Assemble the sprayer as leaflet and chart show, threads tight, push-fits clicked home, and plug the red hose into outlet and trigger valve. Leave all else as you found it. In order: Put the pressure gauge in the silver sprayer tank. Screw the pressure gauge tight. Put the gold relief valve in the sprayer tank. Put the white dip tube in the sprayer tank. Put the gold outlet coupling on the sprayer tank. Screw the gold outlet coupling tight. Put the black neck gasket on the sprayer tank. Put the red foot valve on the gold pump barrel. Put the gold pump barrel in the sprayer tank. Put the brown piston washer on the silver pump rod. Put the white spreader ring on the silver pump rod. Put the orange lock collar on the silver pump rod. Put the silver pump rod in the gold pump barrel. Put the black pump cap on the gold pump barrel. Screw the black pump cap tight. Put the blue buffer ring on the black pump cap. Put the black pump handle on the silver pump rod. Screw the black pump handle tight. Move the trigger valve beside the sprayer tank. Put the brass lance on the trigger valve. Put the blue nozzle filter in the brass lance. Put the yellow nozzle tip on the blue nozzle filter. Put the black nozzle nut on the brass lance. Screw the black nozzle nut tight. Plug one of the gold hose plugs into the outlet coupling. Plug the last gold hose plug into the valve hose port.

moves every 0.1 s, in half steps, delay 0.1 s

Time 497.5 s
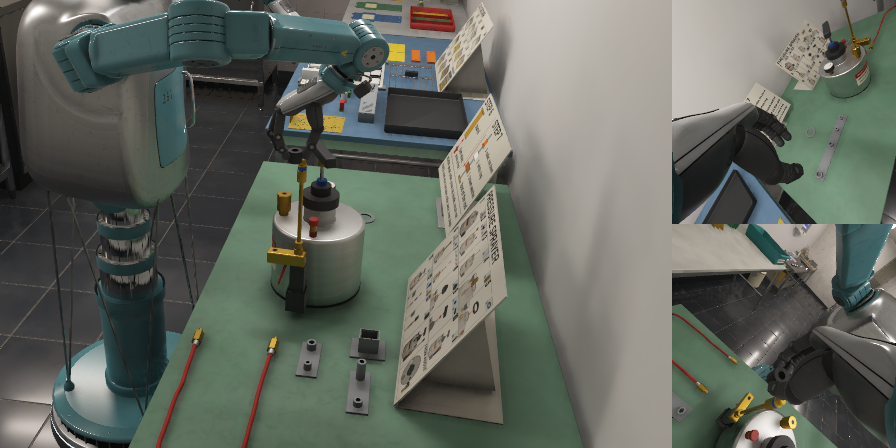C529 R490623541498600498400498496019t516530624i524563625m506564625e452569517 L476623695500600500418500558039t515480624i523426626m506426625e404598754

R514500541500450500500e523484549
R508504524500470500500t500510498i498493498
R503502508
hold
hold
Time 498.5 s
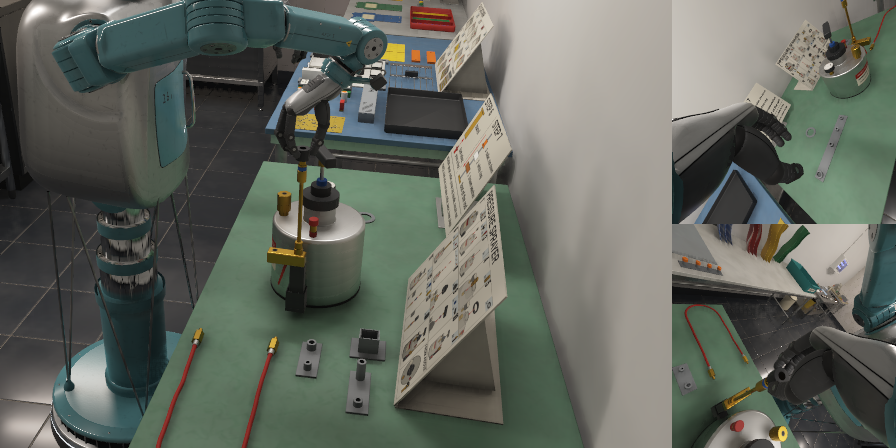C529 R492627548498600498406498466019t515529624i523563625m506564625e457566527 L476623695500600500418500558039t515480624i523426626m506426625e404598754

hold
hold
hold
R500504500496500502500
R499510501492498503500
R500514503493500502500
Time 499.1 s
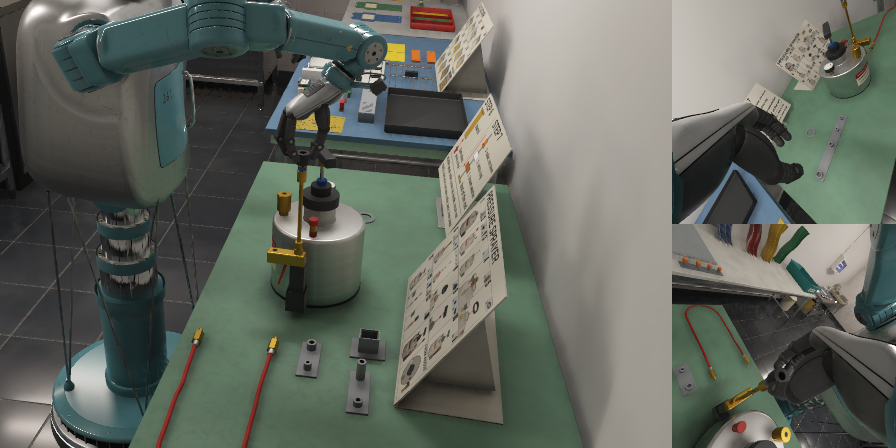C529 R492629548498600496406496466019t515529624i523563625m506564625e457567527 L476623695500600500418500558039t515480624i523426626m506426625e404598754

R501514501497500500500
R500514500e502500504
R499514499
R500508500
hold
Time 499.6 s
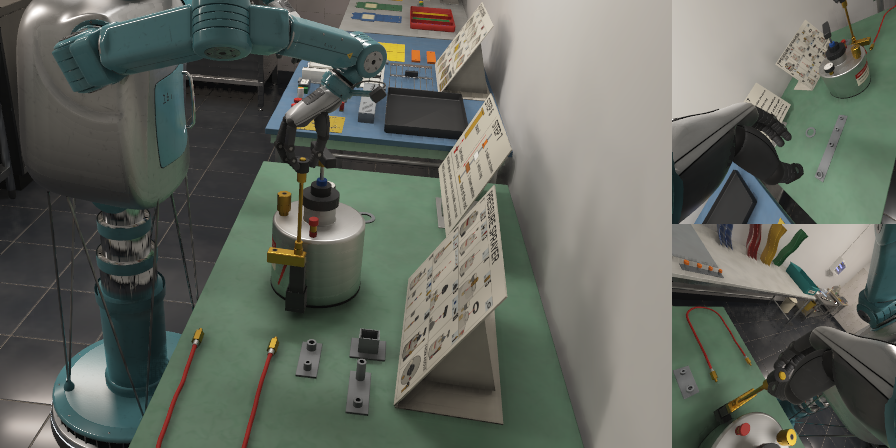C529 R492632548497600493406495466019t515529624i523563625m506564625e458568529 L476623696500600500418500558039t515480624i523426626m506426625e404598754

hold
R499502499500546500500
R499502499500594500500e495516476
R500502497500612500500e486528454
R500502497500614500500
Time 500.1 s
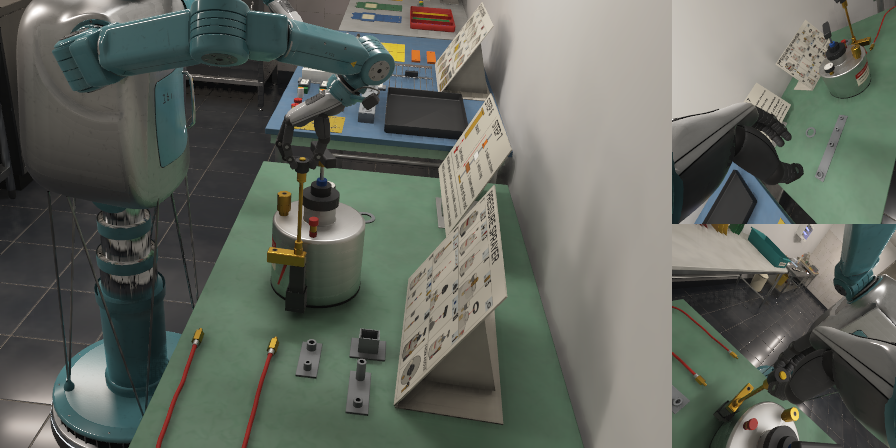C529 R492632548495600495400496509019t515529624i523563625m506564625e458570526 L476623696500600500418500558039t515480624i523426626m506426625e404598754

R497502497501614501500e456528421
R499502499501614501500e441530411
R499502499501614501500e423532406
R497502497501614499500
R497502500501614499500
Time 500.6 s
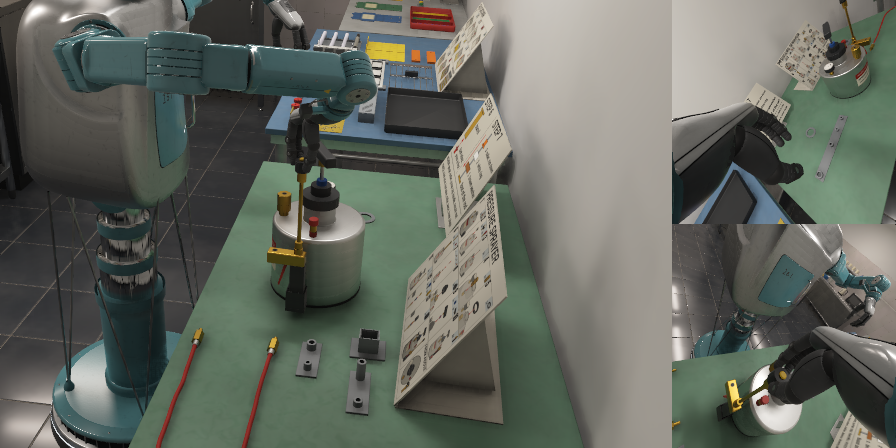C529 R492632548493600501458496591019t515529624i523562625m506564625e446577506 L476623695500600500418500558039t515480624i523426626m506426625e404598754

R497502500501612499500e403498437
R497502500503608500500e405506446
R497502500501606499500
R499502501501594499500
R500502503501580499500
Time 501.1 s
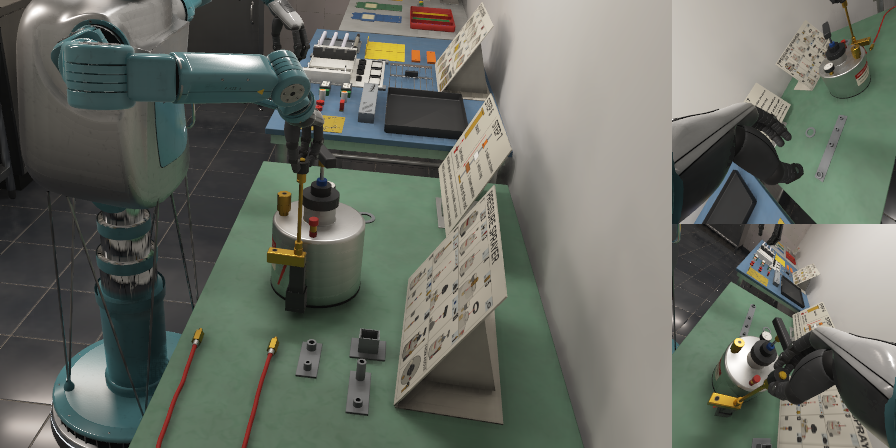C529 R491632548498600506554496584019t515529624i523562625m506564625e422579490 L476623695500600500418500558039t515480624i523426626m506426625e404598754

R500502503500574500500
R497502503500574500500e483502495
R497502503501574499500e497514497
R500502500501576499500e513518501
R501502501500584500500t503511497m501496499e536512509
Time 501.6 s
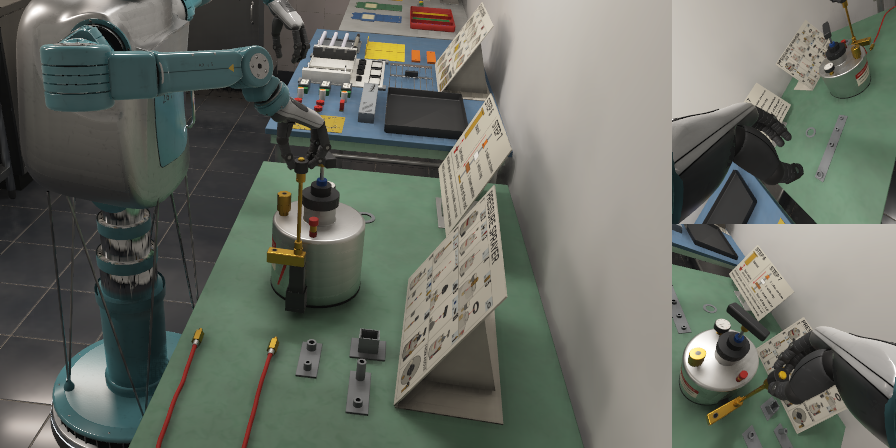C529 R491632548502600506595496530019t515529624i523562625m506564625e415579487 L476623695500600500418500558039t515480624i523426626m506426625e404598754

R503502503500596500500
R503502503500606500500
R501502501499610499500
R501502501499588499500
R501502501497544500500
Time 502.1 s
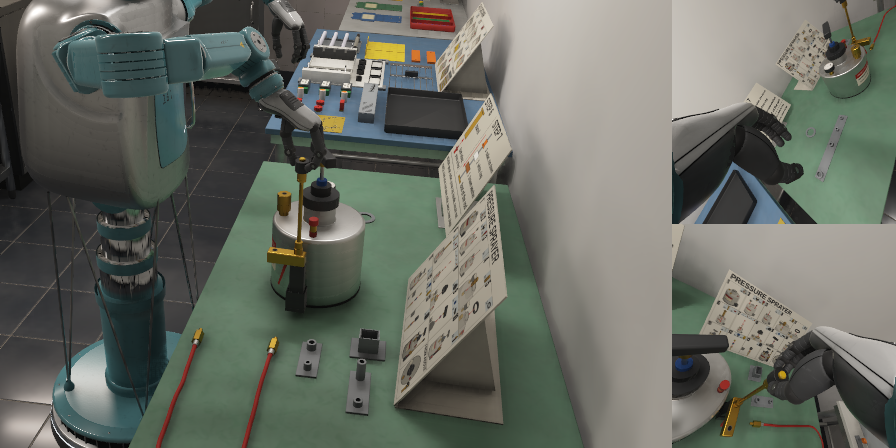C529 R492632549507600503583496444019t516529624i523563625m507565625e432576495 L476623696500600500418500558039t515480624i523426626m506426625e405598754

hold
hold
R500502500500500500500
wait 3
R499502499500496500500t501505499i500496499m500498499
R500502500500494500500t500499500i500499500m500499500
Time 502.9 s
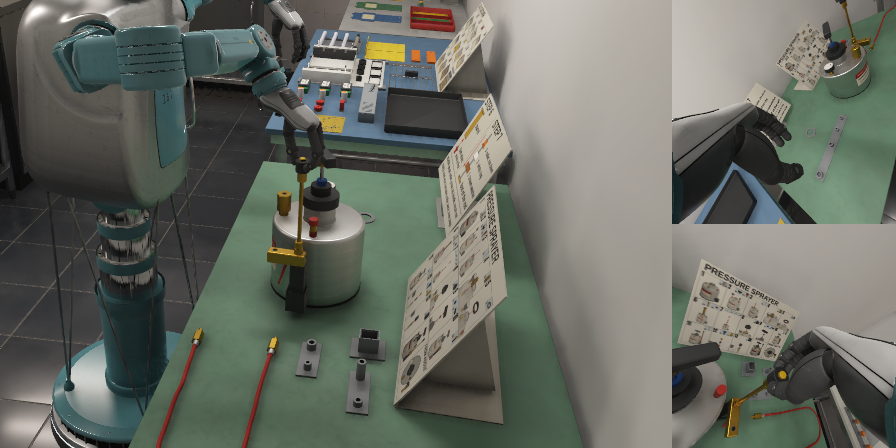C529 R492633549507600501576495435019t516529624i523563625m507565625e437574499 L476623695500600500418500558039t515480624i523426626m506426625e404598754

R500502500500494500500i500501500m500501500
R500502500499488501500t500499500i499502500m500502500
R501500499497458509500t500499500i500503500m500503500
R500500497495422514500t500497500i500503500m500503500
R500498497496400510500t500493500i500508500m500507500
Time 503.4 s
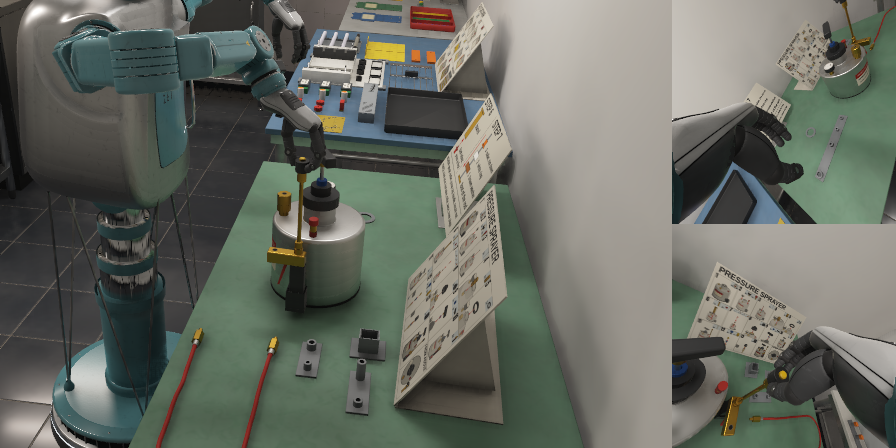C529 R492633549504600501586497449024t516527624i523565626m507567625e434575497 L476623696500600500418500558039t515480624i523426626m506426625e404598754

R500498497497394503500t499495500i500506500m500505500e427530458
R501498499501400499500 Le500500500
R500500500501406499500
R501500499501410499500
R501498499503410500500e500508500
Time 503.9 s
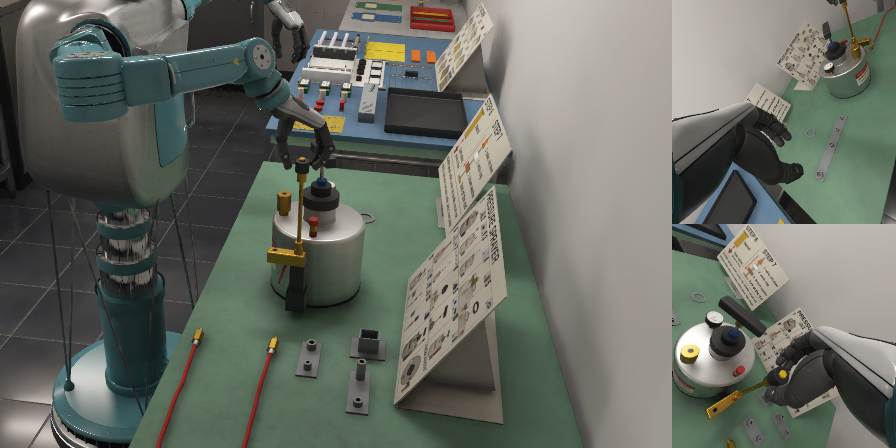C529 R492633548499600499593501536036t515522624i524572626m507572625e418583487 L476623696500600500418500558039t515480624i523426626m506426625e404598754

R500498500500410500500
R501500501500404500500
R501500501500396500500
R500500500500390500500
R500500500500388500500
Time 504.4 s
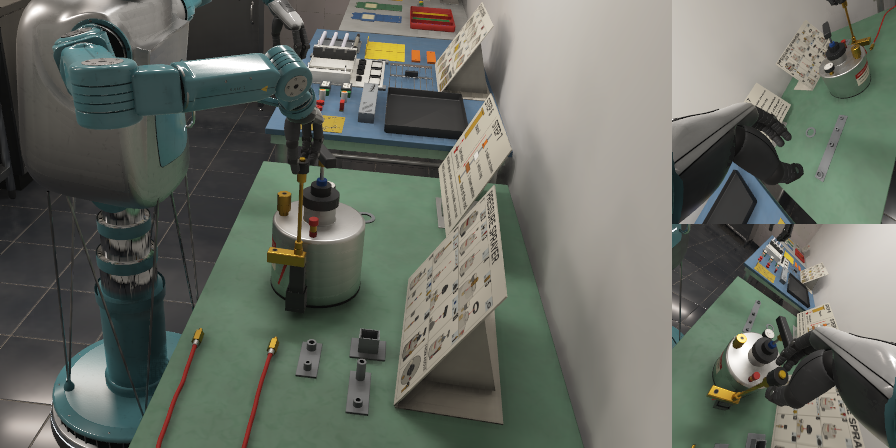C529 R492632548500600499533501594036t515522624i524572626m507573625e425585490 L476623695500600500418500558039t515480624i523426626m506426625e404598754

R500500500500388500500
R499500501500388500500e588498564
R499500501499386501500e581486571
R500500500497386500500
R500498500497388500500e559484569
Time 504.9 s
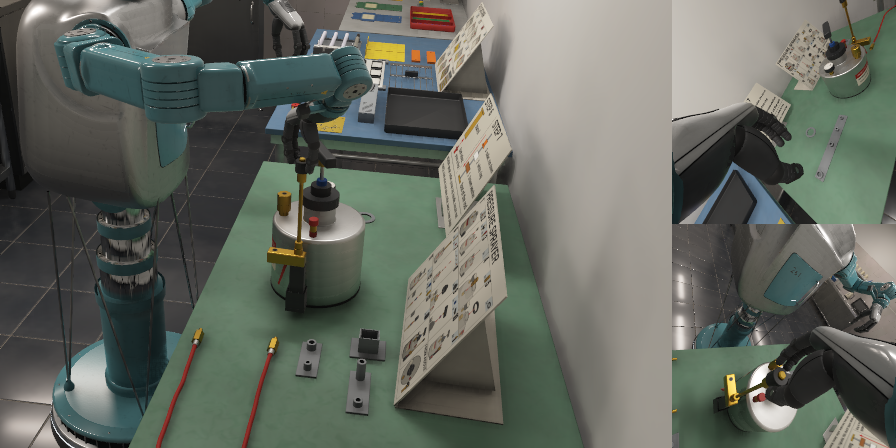C529 R492632548500600501436499577036t515522624i524572626m507573625e446585504 L476623695500600500418500558039t515480624i523426626m506426625e404598754

R500500500496388499500e543460565
R501498499496388499500e532440563
R501498499497390500500e519450550
R501498499497424500500
R499500499497468500500
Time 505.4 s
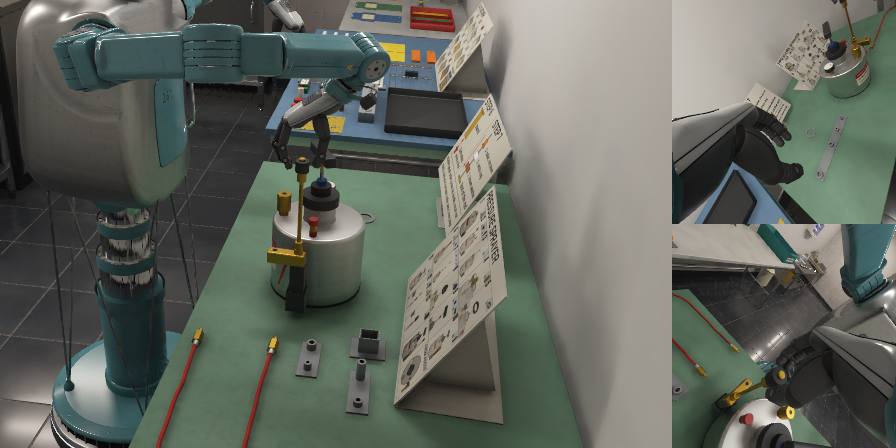C529 R492632548500600501401500484036t515522624i524572626m507573625e457576521 L476623696500600500418500558039t515480624i523426626m506426625e404598754

hold
hold
hold
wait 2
R501500501
hold
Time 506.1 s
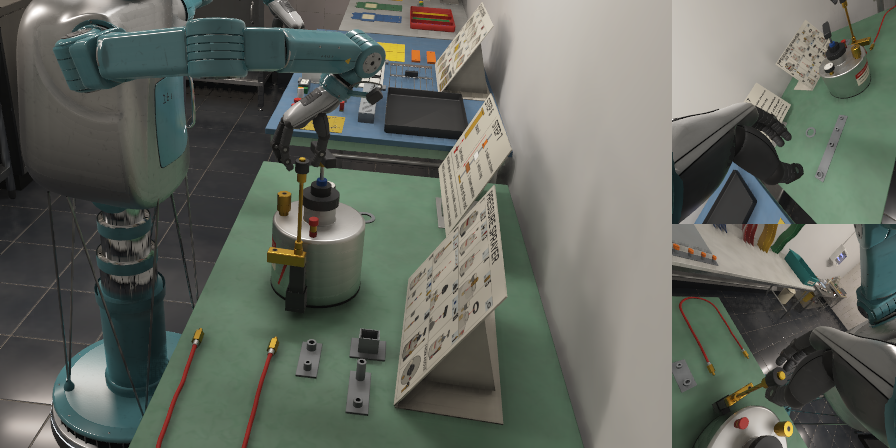C529 R492632548500600500404500471036t515522624i524572626m507573625e457575522 L476623695500600500418500558039t515480624i523426626m506426625e405599754

hold
hold
R500500500500504500500t500506500i500494500m500496501e500494503
R500500500500508500500
Rt500506500i500494500m500495500
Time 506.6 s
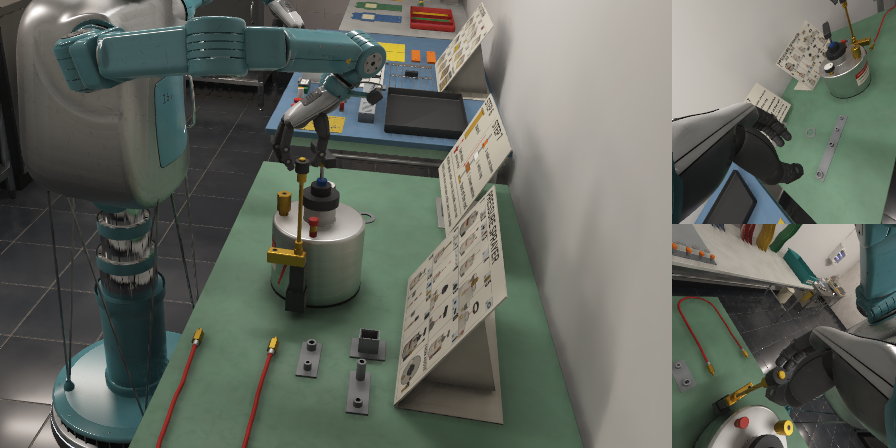C529 R492632548500600500404500473031t515524625i524569626m507571626e458575522 L476623695500600500418500558039t515480624i523426626m506426625e405599754

R499500499500504500500t500505500i500493500m500494500
Rt500504500i500494500m500494500
R500500500500508500500t500499500i500499500m500494500
R500502500501542499500i500500499m500494499
R500502500501578499500t501505499i500495499m499498499e487508476
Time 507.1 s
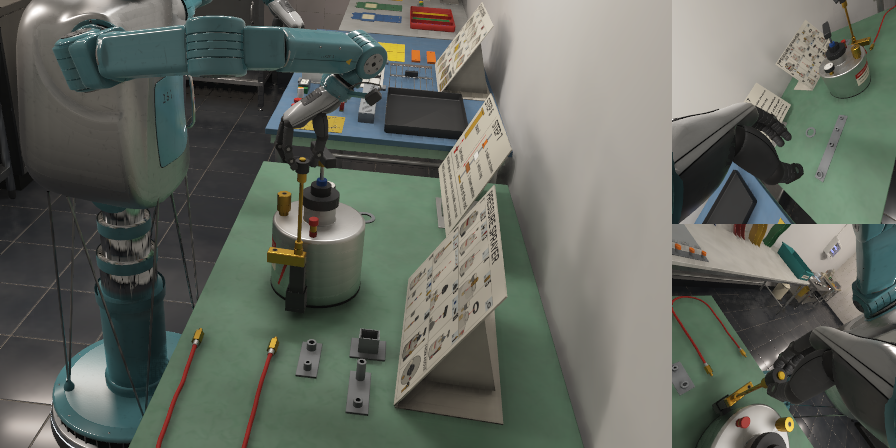C529 R492632548500600500402500481022t515526625i524564626m507563626e457575522 L476623696500600500418500558039t515480624i523426626m506426625e404598754

R500500500500600500500t501511498i499493499m499498499
R500500500500608500500t502515496i499492498m499497498e466504452
R499500499501612501500m500496498
R499500499503612500500i499492497e440498433
R499500499501612499500t502512497e427508426
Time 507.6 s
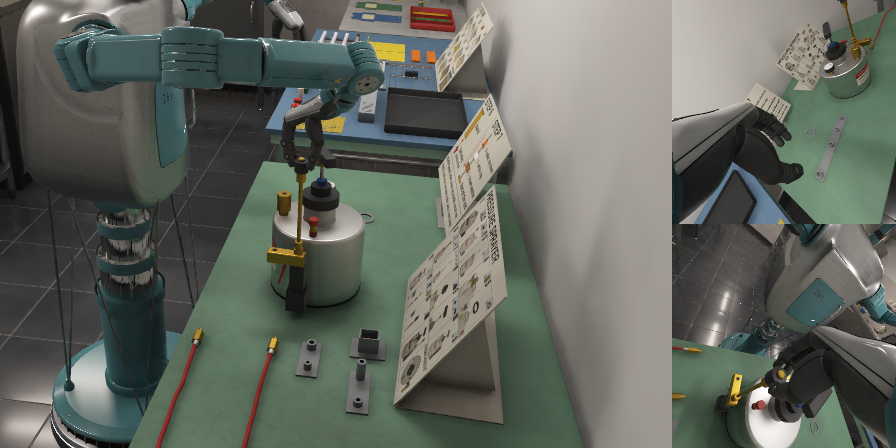C529 R492632548500600499427500569019t514529624i525563626m506562625e450577511 L476623696500600500418500558039t515480624i523426626m506426625e404599754

R500500500500612500500
R500500500501612499500
R500500500501610499500e411496446
R497500500501606499500
R499500501501600499500
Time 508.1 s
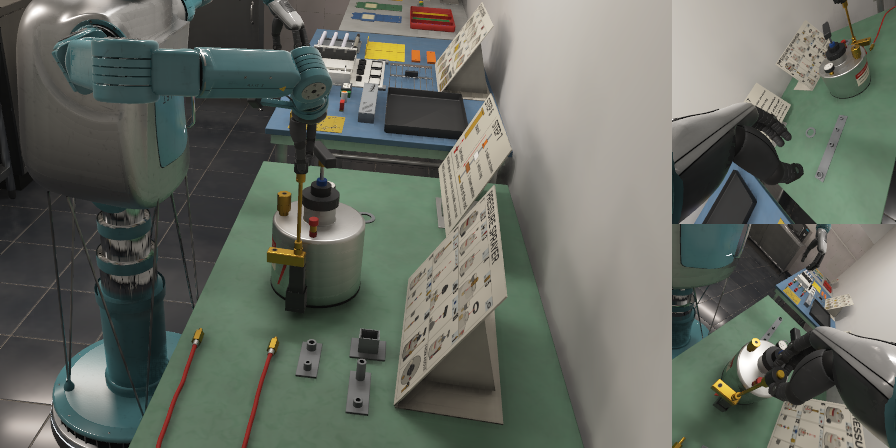C529 R492632548499600499521501598019t514529624i525563626m506562625e430577494 L476623695500600500418500558039t515480624i523426626m506426625e404599754

R500500500501590499500t504512498i498491498e447482483
R500500500501582499500
R499500501500578500500e479496494
R499502501500580500500e493516493
R500502500500582500500e511520500
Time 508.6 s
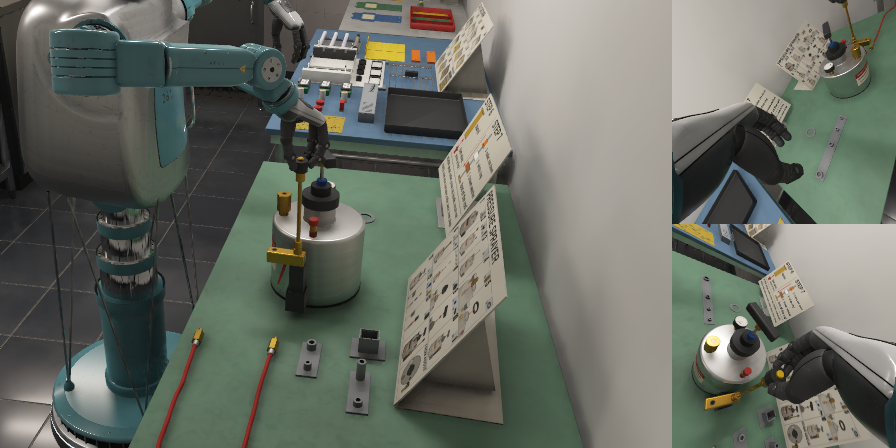C529 R492632548499600500585501553019t514528625i525563626m506562625e417574489 L476623696500600500418500558039t515480624i523426626m506426625e404598754

R501502501500586500500e528518505
R501502501500598500500
R501502501499608499500
R501500501499612499500
R501500499499602499500e581462563
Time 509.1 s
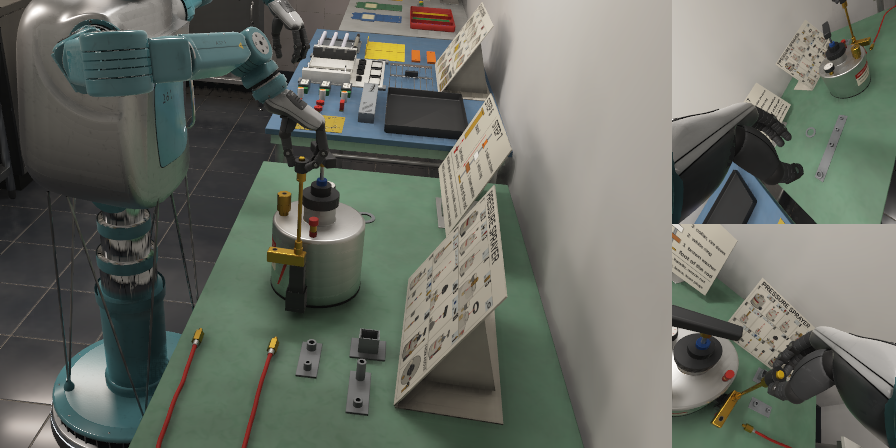C529 R492632548500600500595500468019t514528625i525563626m506562625e427575493 L476623695500600500418500558039t515480624i523426626m506426625e405598754

R500500500499562499500
R500500500499522501500
Rt503510497m500498500
Rt503509498i498492498m500499500
hold
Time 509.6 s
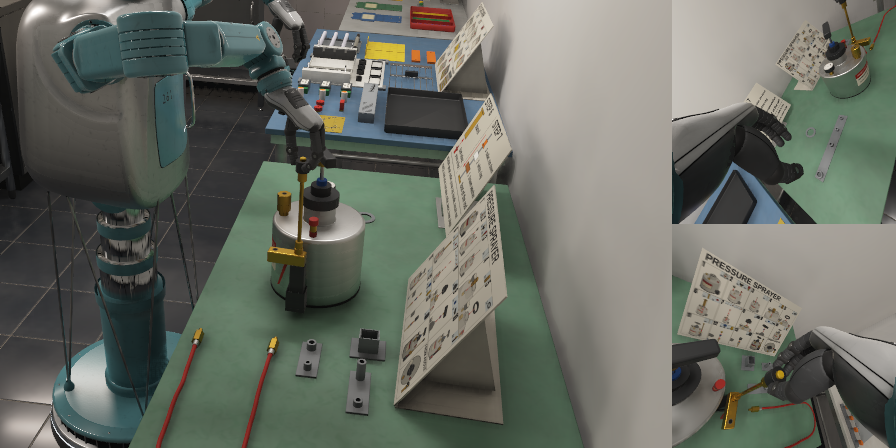C529 R492632548500600500576500435019t515528625i525563626m506562625e438570501 L476623695500600500418500558039t515480624i523426626m506426625e405599754

Rt502506498i498494498
R500500500500496500500t501502500i500498500m500499500
R500502500500494500500t500499500i500501500m500501500
R500500500500494500500t500499500i500502500m500502500
R499502499500488500500t500499500i500502500m500503500
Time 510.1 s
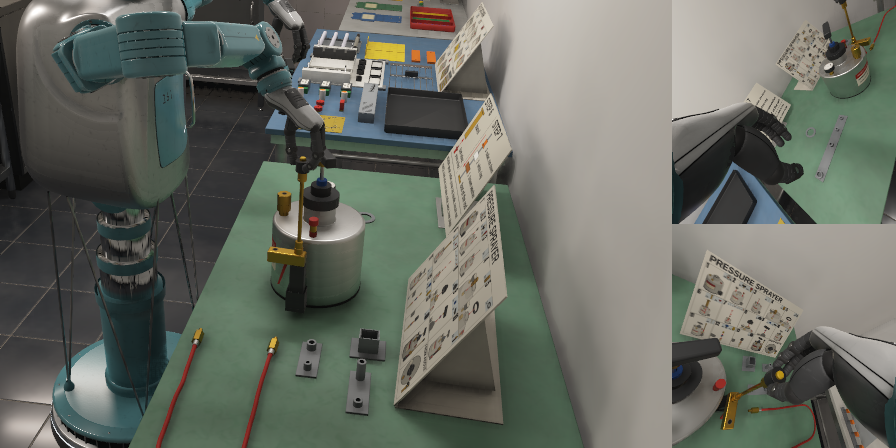C529 R492632548500600500578500438022t515526625i525564627m506563626e437570501 L476623695500600500418500558039t515480624i523426626m506426625e405599754

R500502500500454500500t500498500i500503500m500503500
R500500500500418500500t500495500i500507500m500506500
R499500499500400500500t500494500i499508499m500507500e419538443
R499500499500396500500t501496500
R500498500500400500500t501499499i499502499
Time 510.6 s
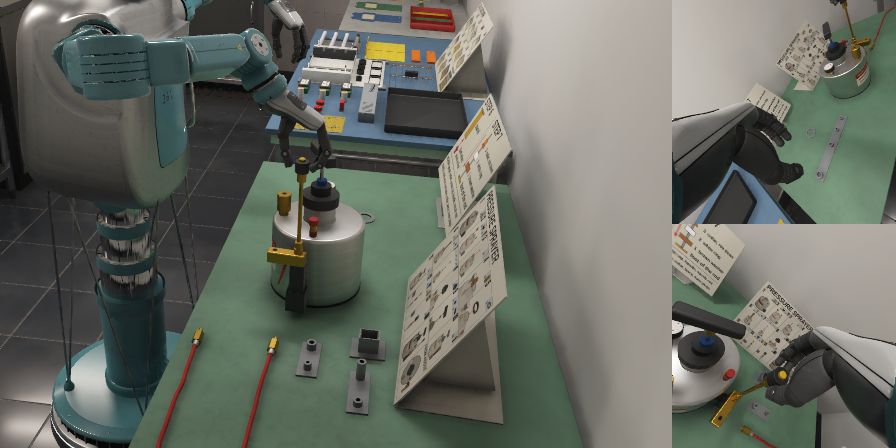C529 R492633548499600500600500494035t514521625i524572626m506570626e426576492 L476623695500600500418500558039t515480624i523426626m506426625e404599754

R500500500501406501500
R501500499503410500500
R501498499501414499500e499506499
R501498499501414499500e519514504
R501498501500406500500e540528510 Le501500499
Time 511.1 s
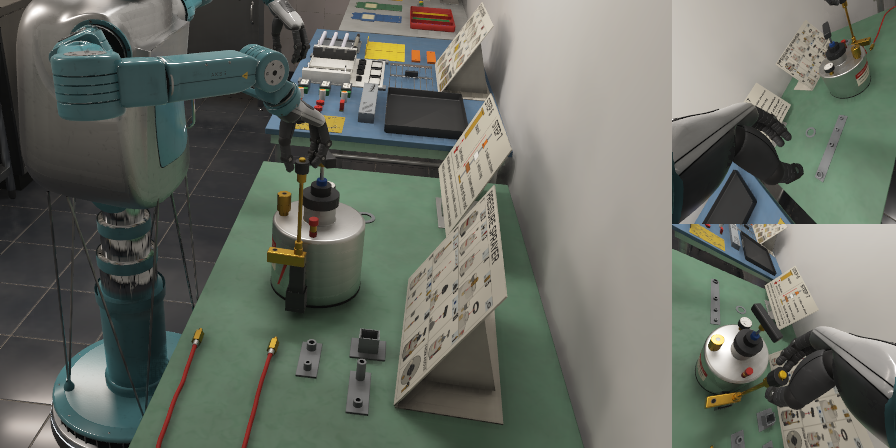C529 R492632548500600499571501570036t515521624i524573625m506572626e418582488 L476623695500600500418500558039t515480624i523426626m506426625e404598754

R500502500500398500500
R500502500500392500500
R499500501500388500500
R500500503500388500500e588498555
R501500501499388501500
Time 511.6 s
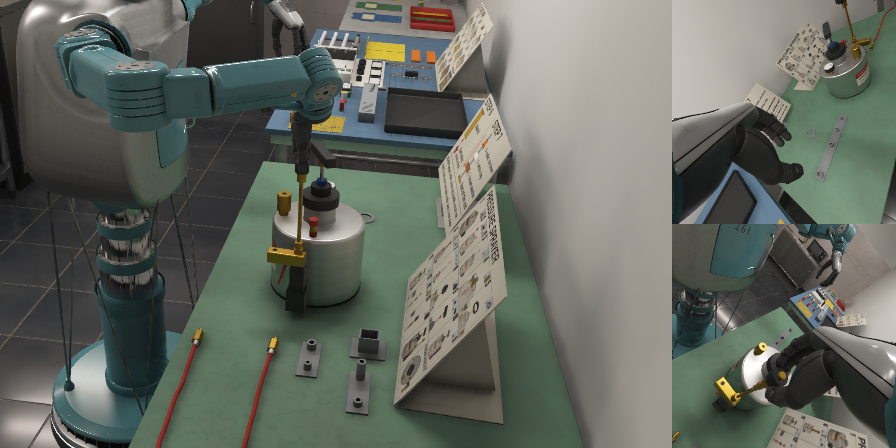C529 R492632548500600500483500599036t515521624i523573625m506572626e433587494 L476623695500600500418500558039t515480624i523426626m506426625e405599754

R500500500497388500500e579490568
R500502500497388500500
R500500500497388500500e559484569
R500500500497386500500e547468566
R501498499496386499500e534444563
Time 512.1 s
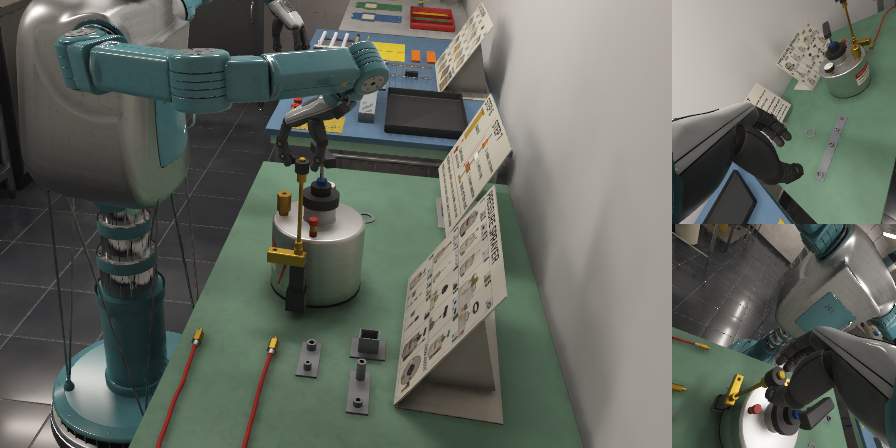C529 R492633549500600502407499536036t515521624i523573625m506572626e453585511 L476623695500600500418500558039t515480624i523426626m506426625e404598754

R501500499496392499500e519444550
R500498497497426500500
R500498497497468500500
hold
hold
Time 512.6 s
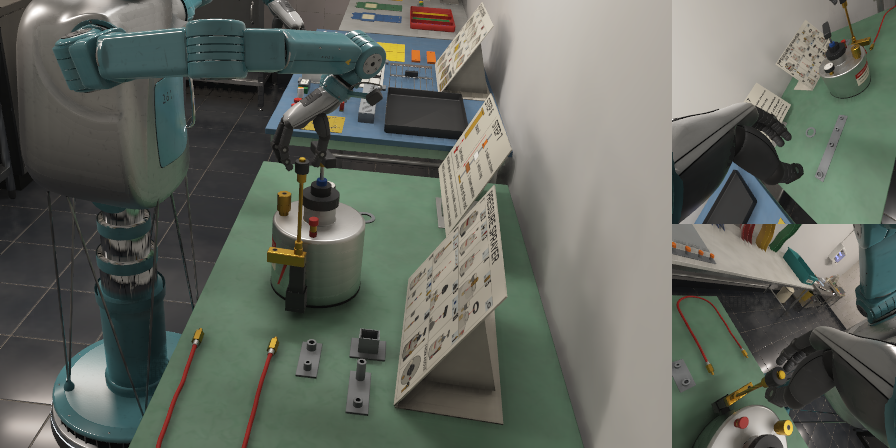C529 R492632548500600500404500472036t515521624i523573625m506572626e458576522 L476623695500600500418500558039t515480624i523426626m506426625e405598754

R499500501500504500500t500501500i500499500m500498500
R499500501500508500500t500505500i500495500m500494500
R500500500500508500500
Ri500495500m500494500
R500500500500502500500t500503501i500495500m500494500
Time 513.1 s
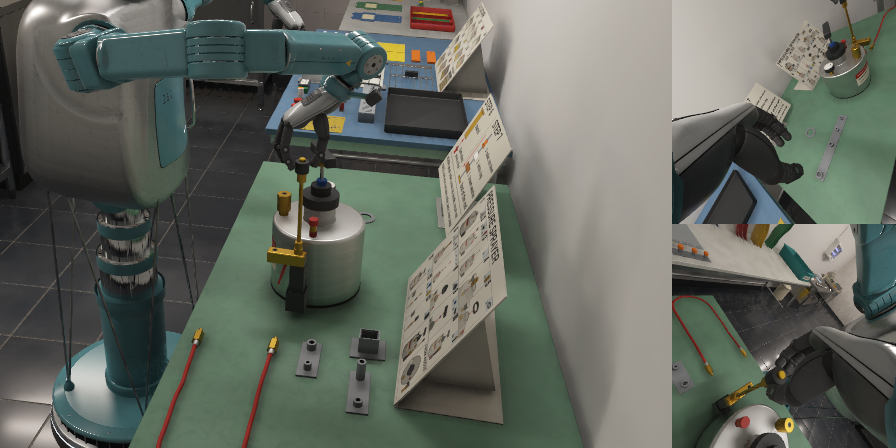C529 R492632548500600500403500476027t515525624i523568625m506567626e458576522 L476623695500600500418500558039t515480624i523426626m506426625e404599754

R500500500500502500500t500503501i500495500m500494500
R500500500500504500500t500504500i500495500m500494499e500494503
Rt500500499i500495500m500500499
R500500500500502500500t500506499i500499500m500498499
R500502500500508500500t500510498i500498499m500496499
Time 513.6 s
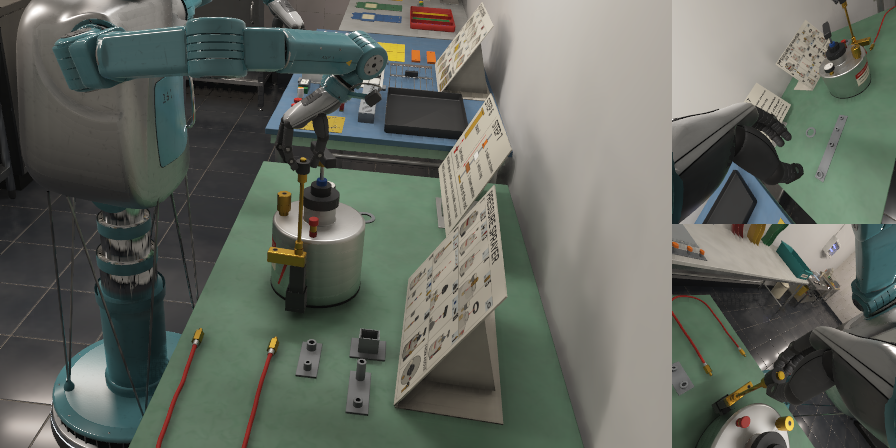C529 R492632548500600500402500478022t515526625i524563626m506562625e457575522 L476623696500600500418500558039t515480624i523426626m506426625e404598754

R500500500501540499500m500496499
R501500499501574499500i499497498m500495498e486508474
R500502497500596500500t501508498
R499502499500606500500t502509498i499496499e464502450 Le501498501
R499500499500610500500t502510497m499495498
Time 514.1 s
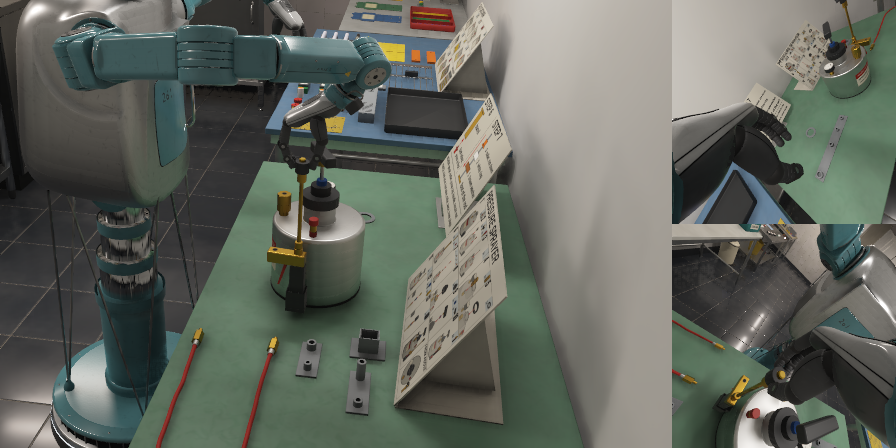C529 R492633548500600500406500534020t515528625i524564625m507562626e455577517 L476623696500600500418500558039t515480624i523426626m506426625e404598754

R500500500501612501500t502511497i499495499m499494498e437498433
R500500500503612500500
R499500499501612499500
R499500499500612500500
R500500500500610500500
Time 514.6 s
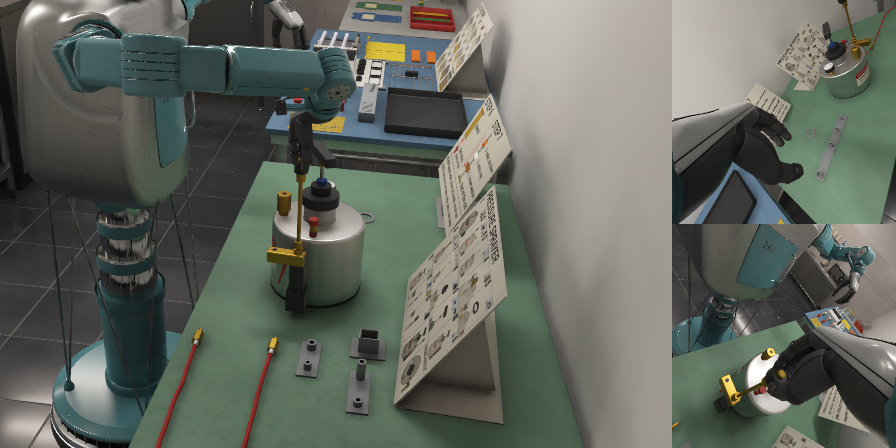C529 R492633548500600499482501598020t515528624i523564625m506562626e438577499 L476623695500600500418500558039t515480624i523426626m506426625e404598754

R500500500501604499500
R497500500500600497500
R499500501500592497500e446484482
R499500501501582499500
R499500501501578499500e480498495
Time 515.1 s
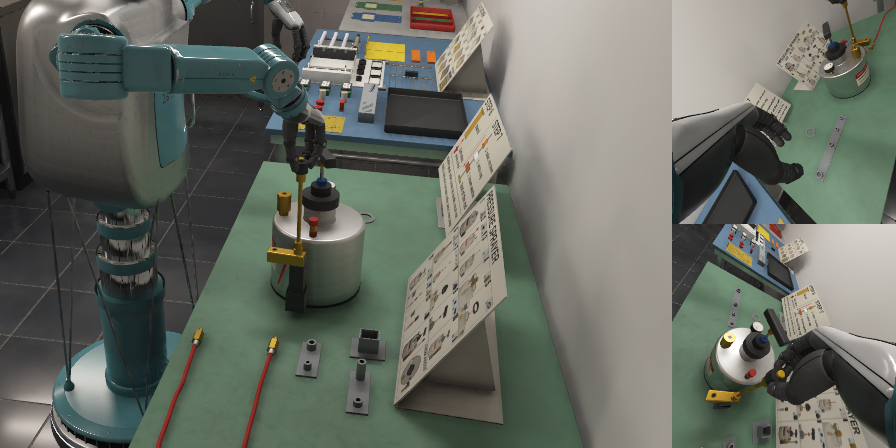C529 R492633548500600499567501574020t515528624i523564625m506562625e420575490 L476623695500600500418500558039t515480624i523426626m506426625e404598754

R499502501500578500500e494512495
R500502500500582500500e511518500 Le503506497
R501500501500586500500e528518505
R501500501500596500500
R501500501501606499500
